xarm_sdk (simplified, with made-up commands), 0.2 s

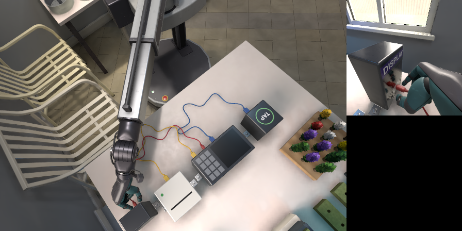R 796 -531 45, 54 11 -83, 20 -98 0, 9, tips 15 28 121, 16 69 123, 6 34 80, -8 30 73, -18 31 64. Base. Camera 879 -308 906, -34 8 -94, 49 86 -10
arm.set_servo_cartesian([795.8, -531.3, 45.4, -179.8, -33.5, 11.2])
arm.set_gripper_position(78)
arm.move_thumb(15.1, 28.0, 121.5)
arm.move_index(15.5, 68.9, 122.9)
arm.move_middle(6.4, 34.2, 80.4)
arm.move_ring(-8.4, 29.7, 72.7)
arm.move_little(-17.8, 30.7, 64.4)
base.move(0.0, 0.0, 0.0)

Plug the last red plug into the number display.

arm.set_servo_cartesian([795.9, -531.2, 45.6, -179.8, -33.5, 11.2])
arm.set_gripper_position(82)
arm.move_thumb(14.9, 28.1, 121.5)
arm.move_index(14.8, 67.9, 123.0)
arm.move_middle(6.4, 35.7, 85.7)
arm.move_ring(-8.3, 30.7, 76.0)
arm.move_little(-17.8, 30.8, 68.8)
